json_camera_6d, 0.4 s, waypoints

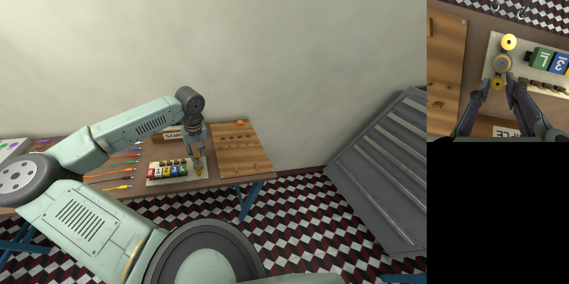R -70 48 596, 0 68 73, -93 27 -26, 32. Base. Head -7 47. Camera 516, 0 -68 -73
{"arm": {"position": [-0.070, 0.048, 0.596], "rotation": [0.371, 0.678, -0.634, -0.929, 0.269, -0.255], "gripper": 0.032}, "base": [0.000, 0.000, 0.000], "head": [-0.119, 0.819]}

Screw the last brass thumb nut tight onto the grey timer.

{"arm": {"position": [-0.070, 0.048, 0.596], "rotation": [0.966, 0.191, -0.174, -0.259, 0.704, -0.662], "gripper": 0.032}, "base": [0.000, 0.000, 0.000], "head": [-0.119, 0.817]}
